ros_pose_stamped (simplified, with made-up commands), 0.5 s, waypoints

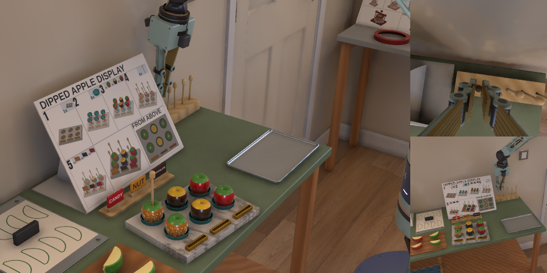R 914 -66 122, 17 -6 -98, -49 -87 -3, 12. Base. Camera 687 1727 918, 4 -88 -47, -100 -6 3
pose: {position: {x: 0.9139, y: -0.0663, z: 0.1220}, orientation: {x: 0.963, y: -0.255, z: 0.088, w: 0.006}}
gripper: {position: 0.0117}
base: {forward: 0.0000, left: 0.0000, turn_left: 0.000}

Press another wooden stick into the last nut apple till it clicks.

pose: {position: {x: 0.9126, y: -0.0670, z: 0.1807}, orientation: {x: 0.963, y: -0.255, z: 0.089, w: 0.006}}
gripper: {position: 0.0000}
base: {forward: -0.0001, left: 0.0000, turn_left: 0.000}
